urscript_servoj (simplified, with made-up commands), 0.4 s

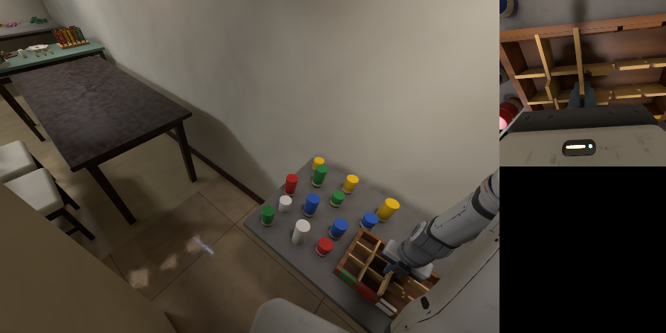R joints 19 32 135 0 13 -1, 407 -116 54, 0 0 -100, -31 -95 0, 5. Torso joints 539. Base. Camera -3 184 773, 64 30 -71, 42 -91 0
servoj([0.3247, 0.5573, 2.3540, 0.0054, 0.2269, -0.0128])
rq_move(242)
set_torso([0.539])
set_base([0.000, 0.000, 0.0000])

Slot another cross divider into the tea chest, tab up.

servoj([0.3267, 0.6315, 2.3451, 0.0179, 0.1624, -0.0261])
rq_move(254)
set_base([0.000, 0.000, -0.0001])
